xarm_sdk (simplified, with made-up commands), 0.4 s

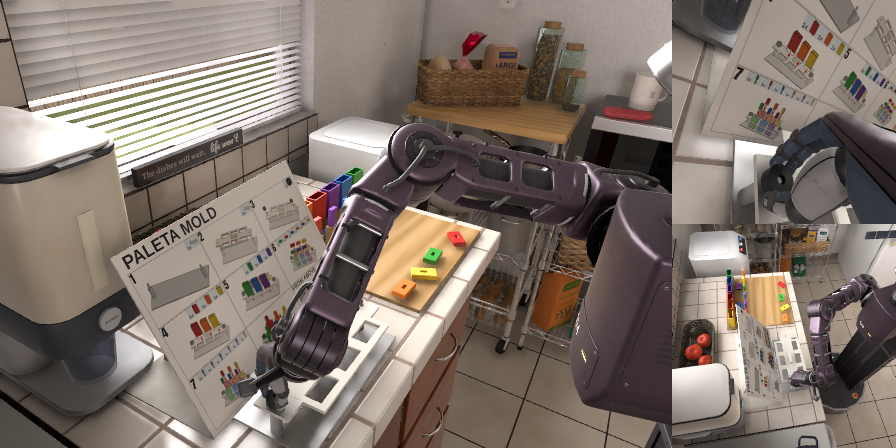R 503 78 77, 1 1 -100, 69 -73 0, 19, tips 11 23 104, 20 54 105, 5 56 105, -9 36 47, -18 35 43. Base. Camera 292 556 643, 23 -85 -48, -96 -28 3
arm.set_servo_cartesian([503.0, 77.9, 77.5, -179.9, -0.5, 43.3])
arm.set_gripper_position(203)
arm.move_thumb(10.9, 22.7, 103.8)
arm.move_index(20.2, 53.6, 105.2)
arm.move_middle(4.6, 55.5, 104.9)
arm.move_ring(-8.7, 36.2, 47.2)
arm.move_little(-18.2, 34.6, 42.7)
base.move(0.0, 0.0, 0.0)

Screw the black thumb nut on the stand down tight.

arm.set_servo_cartesian([501.3, 76.4, 77.0, -179.8, 0.0, 42.8])
arm.set_gripper_position(221)
arm.move_thumb(10.8, 20.5, 103.9)
arm.move_index(20.6, 55.7, 105.3)
arm.move_middle(4.7, 57.6, 105.0)
arm.move_ring(-9.0, 35.6, 47.0)
arm.move_little(-17.8, 34.6, 42.7)
base.move(0.2, 0.0, 0.0)
